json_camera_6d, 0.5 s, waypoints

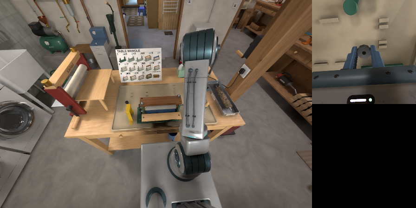R 266 -20 825, 0 58 81, 7 81 -58, 28. Base. Camera 740, 0 -59 -81
{"arm": {"position": [0.266, -0.020, 0.825], "rotation": [0.997, -0.055, 0.045, 0.071, 0.811, -0.580], "gripper": 0.028}, "base": [0.000, 0.000, 0.000]}

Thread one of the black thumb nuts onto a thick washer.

{"arm": {"position": [0.256, -0.032, 0.801], "rotation": [0.989, -0.117, 0.090, 0.148, 0.804, -0.576], "gripper": 0.000}, "base": [0.000, 0.000, 0.000]}
